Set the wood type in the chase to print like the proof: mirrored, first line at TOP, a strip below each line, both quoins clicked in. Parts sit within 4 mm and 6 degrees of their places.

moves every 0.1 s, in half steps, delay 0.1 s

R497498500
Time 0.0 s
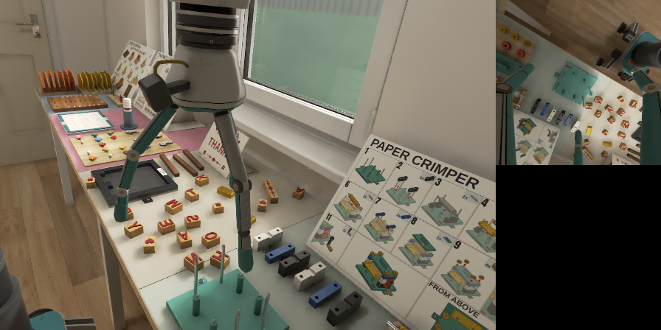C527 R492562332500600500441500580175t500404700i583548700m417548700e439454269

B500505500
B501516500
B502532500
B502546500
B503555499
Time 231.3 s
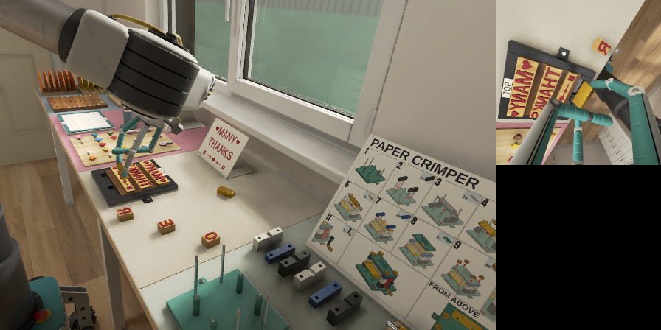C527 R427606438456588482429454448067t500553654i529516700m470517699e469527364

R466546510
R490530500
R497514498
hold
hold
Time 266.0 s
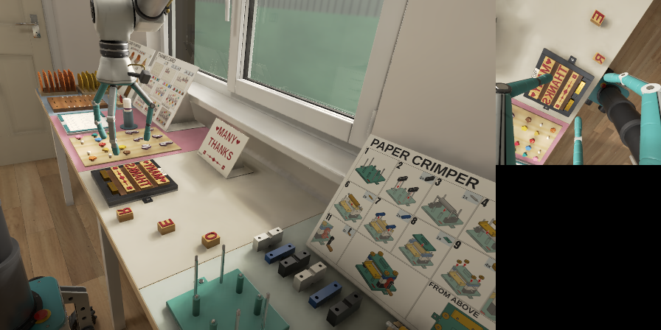C527 R430583433500600500419500441107t500440699i552530699m448530699e476475367

hold
hold
hold
hold
hold
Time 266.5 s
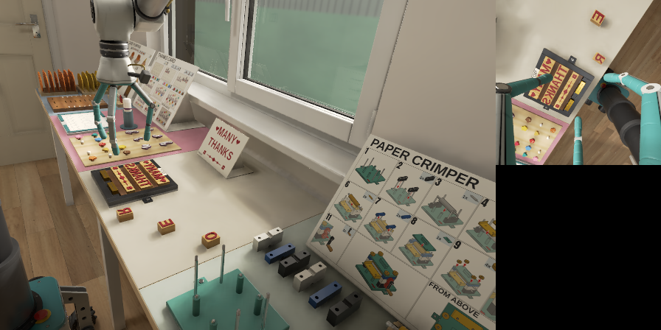C527 R430583433500600500419500441107t500440699i552530699m448530699e476475367

done
